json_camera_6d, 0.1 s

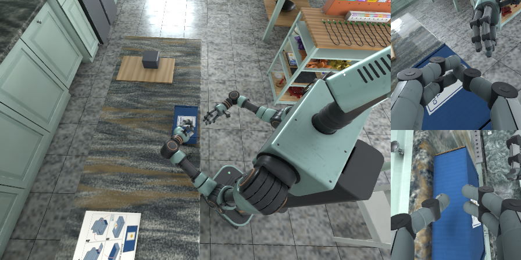R 74 -52 1100, -75 66 -6, -31 -43 -85, 15, tips 0 -16 146, 12 15 146, -12 17 147. L -28 -34 988, 39 -53 75, 72 68 11, 0, tips 0 5 145, 12 -3 146, -12 -5 146. Base. Camera 1910, 3 -45 -89
{"right": {"position": [0.074, -0.052, 1.100], "rotation": [0.586, 0.614, -0.529, -0.309, -0.434, -0.846], "gripper": 0.015, "thumb": [0.000, -0.016, 0.146], "index": [0.012, 0.015, 0.146], "middle": [-0.012, 0.017, 0.147]}, "left": {"position": [-0.028, -0.034, 0.988], "rotation": [0.569, -0.499, -0.653, 0.722, 0.684, 0.106], "gripper": 0.000, "thumb": [0.000, 0.005, 0.145], "index": [0.012, -0.003, 0.146], "middle": [-0.012, -0.005, 0.146]}, "base": [0.000, 0.000, 0.000]}

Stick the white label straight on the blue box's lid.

{"right": {"position": [0.081, -0.081, 1.071], "rotation": [0.587, 0.612, -0.529, -0.308, -0.436, -0.846], "gripper": 0.015, "thumb": [0.000, -0.017, 0.145], "index": [0.012, 0.015, 0.146], "middle": [-0.012, 0.016, 0.147]}, "left": {"position": [-0.061, -0.028, 0.952], "rotation": [0.538, -0.570, -0.621, 0.800, 0.576, 0.165], "gripper": 0.000, "thumb": [0.000, 0.005, 0.144], "index": [0.012, -0.001, 0.146], "middle": [-0.012, -0.003, 0.146]}, "base": [0.000, 0.000, 0.000]}
